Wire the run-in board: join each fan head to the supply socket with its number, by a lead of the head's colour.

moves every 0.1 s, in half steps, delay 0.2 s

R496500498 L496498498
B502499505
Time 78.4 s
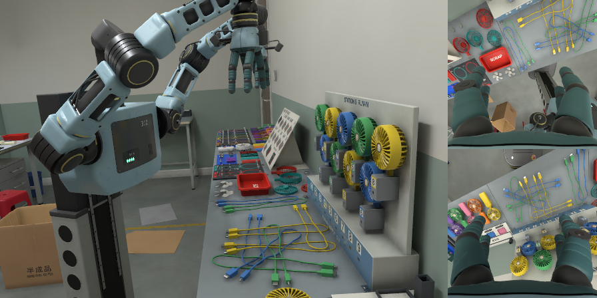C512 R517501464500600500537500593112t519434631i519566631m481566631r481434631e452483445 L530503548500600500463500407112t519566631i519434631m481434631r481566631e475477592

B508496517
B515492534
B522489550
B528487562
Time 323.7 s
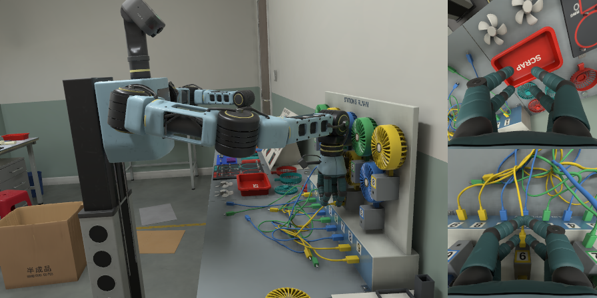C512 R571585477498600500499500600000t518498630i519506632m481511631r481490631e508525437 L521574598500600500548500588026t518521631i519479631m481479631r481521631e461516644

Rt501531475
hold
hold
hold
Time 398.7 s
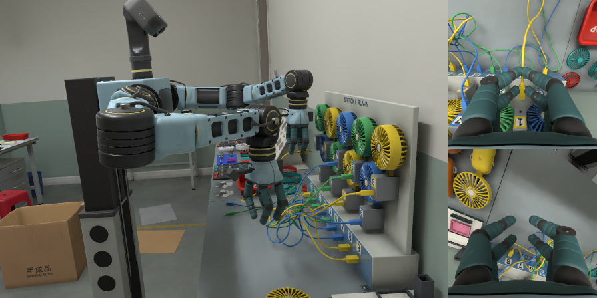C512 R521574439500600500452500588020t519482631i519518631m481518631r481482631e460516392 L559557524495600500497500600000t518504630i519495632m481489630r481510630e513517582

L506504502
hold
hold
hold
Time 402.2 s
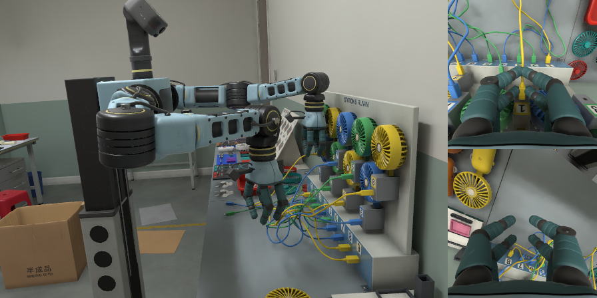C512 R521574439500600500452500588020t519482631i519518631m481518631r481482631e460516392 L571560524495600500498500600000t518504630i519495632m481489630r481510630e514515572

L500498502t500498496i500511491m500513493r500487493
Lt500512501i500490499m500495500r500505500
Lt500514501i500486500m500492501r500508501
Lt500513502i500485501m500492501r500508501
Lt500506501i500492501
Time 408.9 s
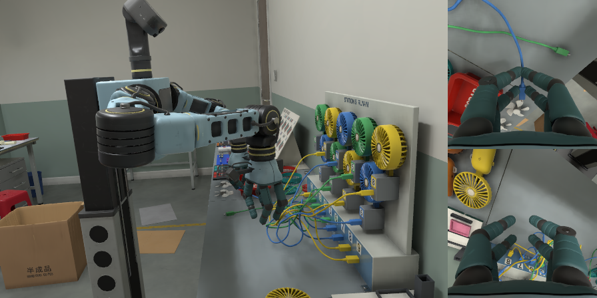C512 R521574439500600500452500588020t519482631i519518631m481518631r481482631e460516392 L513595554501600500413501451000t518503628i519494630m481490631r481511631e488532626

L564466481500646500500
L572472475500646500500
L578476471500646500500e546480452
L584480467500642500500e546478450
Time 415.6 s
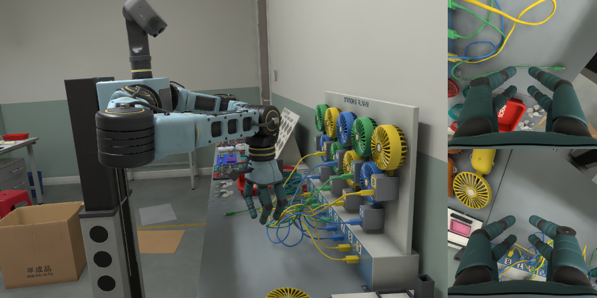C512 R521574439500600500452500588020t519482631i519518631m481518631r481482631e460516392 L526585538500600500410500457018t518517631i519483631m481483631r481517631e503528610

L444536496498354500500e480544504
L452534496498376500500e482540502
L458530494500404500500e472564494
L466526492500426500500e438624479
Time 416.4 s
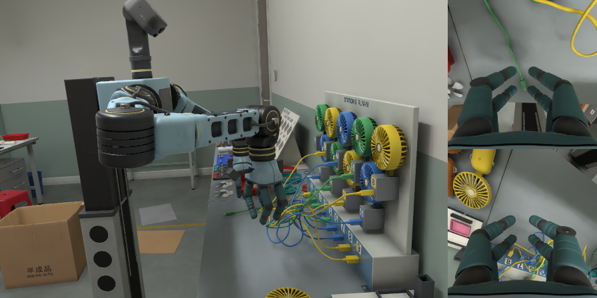C512 R521574439500600500452500588020t519482631i519518631m481518631r481482631e460516392 L513596535500600499507499400018t518517631i519483631m481483631r481517631e493549609

L470536500
L482524500
hold
hold
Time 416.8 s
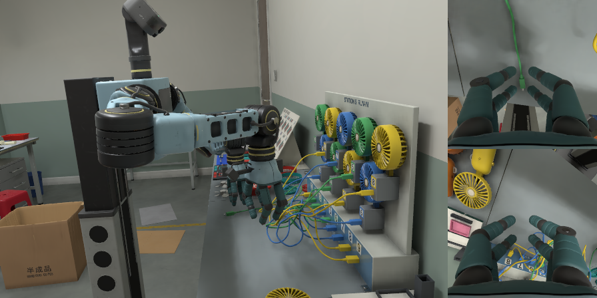C512 R521574439500600500452500588020t519482631i519518631m481518631r481482631e460516392 L507602535500600500519500402018t518517631i519483631m481483631r481517631e480564605

hold
hold
L496516502500500498500
L496532502500498498500
L496544502
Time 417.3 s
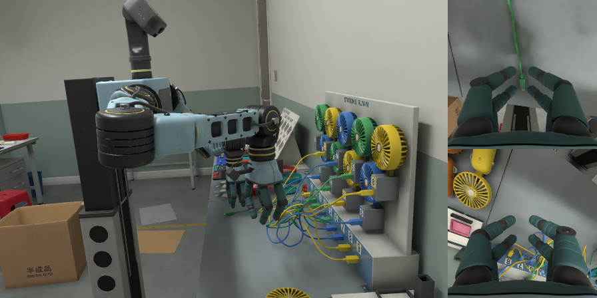C512 R521574439500600500452500588020t519482631i519518631m481518631r481482631e460516392 L507604535500600501519500402018t518517631i519483631m481483631r481517631e478565604

L496544502t500494500i500505500m500505500r500495500
L496534502
L496522502t500494500i500505500m500505500r500495500
Lt500494500i500505500m500505500r500495500
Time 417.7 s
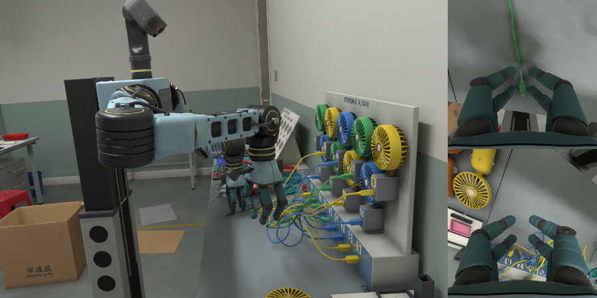C512 R521574439500600500452500588020t519482631i519518631m481518631r481482631e460516392 L506609535501600501520501402016t518516631i519484631m481483631r481516631e477566605

Lt500494500i500505500m500501500r500500499
Lt500494500i500505500r500500499
L500504502t500494500i500506500
Lt500494500i500506500
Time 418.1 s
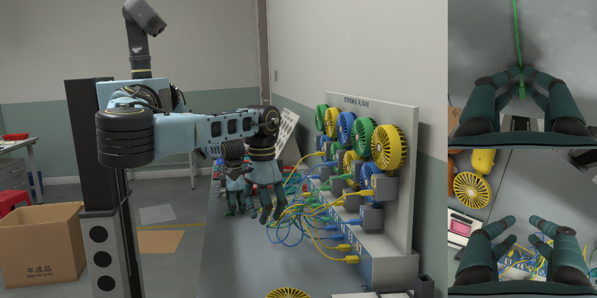C512 R521574439500600500452500588020t519482631i519518631m481518631r481482631e460516392 L506611535501600501520500402002t518508631i519489631m481487632r481513632e476566605

Li500507499r500501500
Lt501490495i500514493m500513495r500489496
Lt501477485i500534478m500532481r500469483
L498506502500500500500t501467475i500546460m500544465r500456467
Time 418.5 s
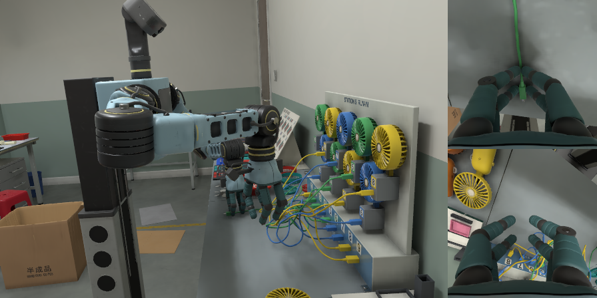C512 R521574439500600500452500588020t519482631i519518631m481518631r481482631e460516392 L506611535501600501520500402000t518505633i519490633m481487632r481514631e476566605

L498504502t501464471i500548454m500545459r500455461
Lt501465472i500547455m500545460
Li500545457r500456462
Lt500468474
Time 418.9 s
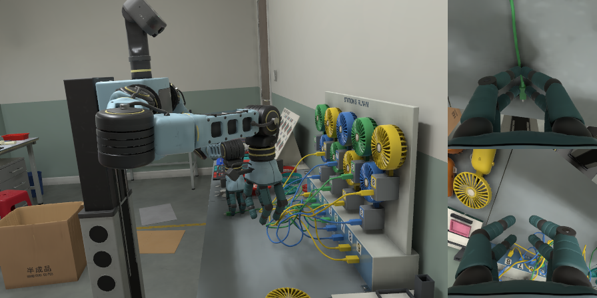C512 R521574439500600500452500588020t519482631i519518631m481518631r481482631e460516392 L506612535502600501520500402000t518503631i519493631m481490631r481511630e476566605

L498500502
L498496502
L500486504
L506466504500504500500
L512446508500514500500
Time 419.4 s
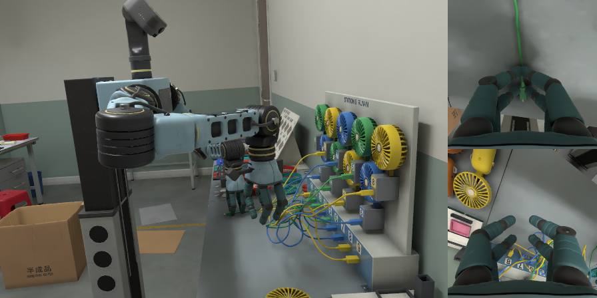C512 R521574439500600500452500588020t519482631i519518631m481518631r481482631e460516392 L506612535501600501520500402000t519502630i519493631m481490631r481511630e476566605

L520432512500536500500
L522426518500562500500
L524426524500594500500e548450526
L520428528500618502500e556428540
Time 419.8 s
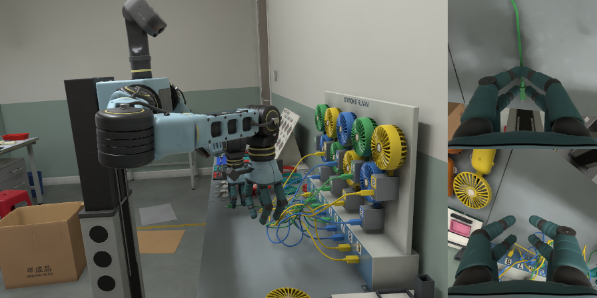C512 R521574439500600500452500588020t519482631i519518631m481518631r481482631e460516392 L508604536501600500510500400000t519502630i519493631m481490631r481511630e478565605

L518432530500634502500e558416545
L518434532502640502500e558402547
L520436534502642502500e548406542
L526436534502644502500
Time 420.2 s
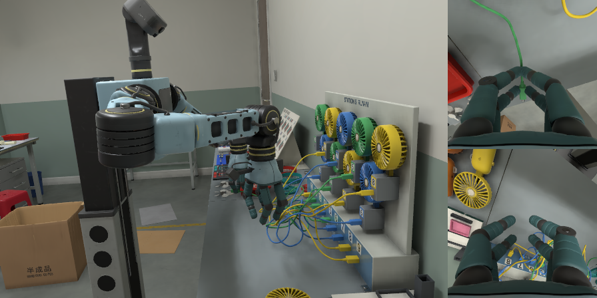C512 R521574439500600500452500588020t519482631i519518631m481518631r481482631e460516392 L512593540501600500451500413000t519502630i519493631m481490631r481511630e486555610

L536436532502644502500
L544438530500644502500
L550440530500644502500
L554440530500644500500
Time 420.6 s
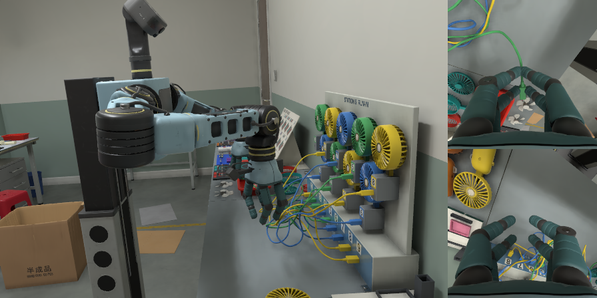C512 R521574439500600500452500588020t519482631i519518631m481518631r481482631e460516392 L516583545501600500404501472000t519502630i519493631m481490631r481511630e492542616

L556440530500644500500
L556440528500644500500
L560440527500642500500
L566442525500636500500
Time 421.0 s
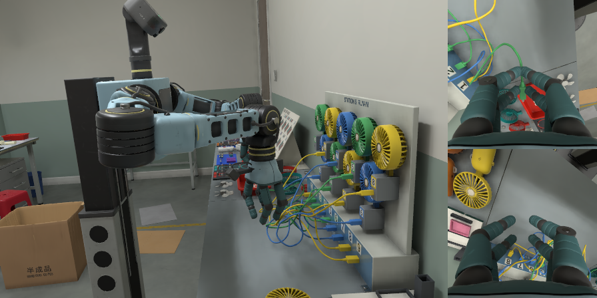C512 R521574439500600500452500588020t519482631i519518631m481518631r481482631e460516392 L525574550500600500411500546000t519502630i519493631m481490631r481511630e495534618

L582442523500622500500e526444488
L598444519500604502500e534438476
L616446513500584502500e542438460
L626452509500568502500
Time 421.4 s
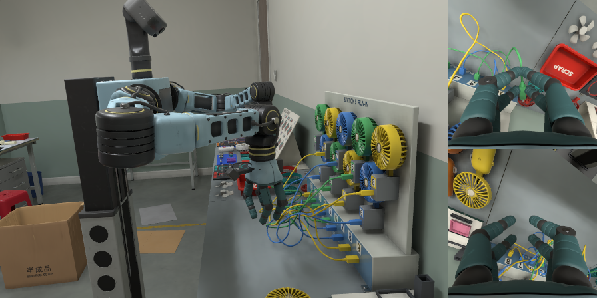C512 R521574439500600500452500588020t519482631i519518631m481518631r481482631e460516392 L536565553499600500463500593000t519502630i519493631m481490631r481511630e498528618

L620466507500550502500
L604482505500536500500
L576498503500522500500
L548508504500512498500
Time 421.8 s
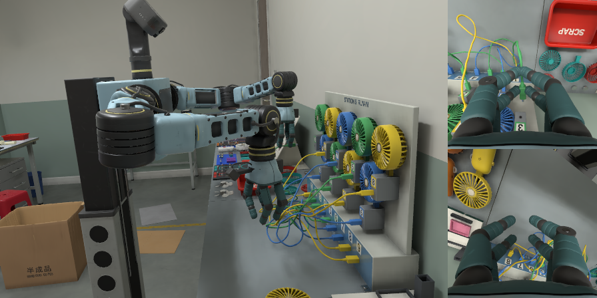C512 R521574439500600500452500588020t519482631i519518631m481518631r481482631e460516392 L555558555497600500498500600000t519502630i519493631m481490631r481511630e505519611

L526510502
hold
hold
hold
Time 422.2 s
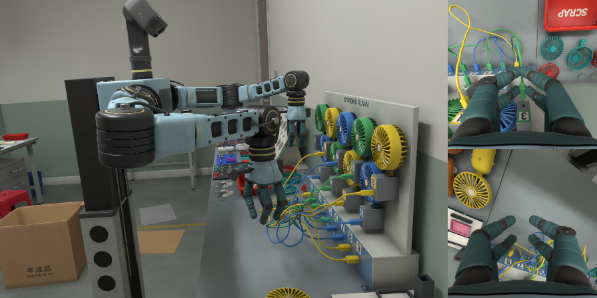C512 R521574439500600500452500588020t519482631i519518631m481518631r481482631e460516392 L563559555497600500505500600000t519502630i519493631m481490631r481511630e508518605

hold
L506502502500500498500
L514504502500500496500
L520506502
L522506502
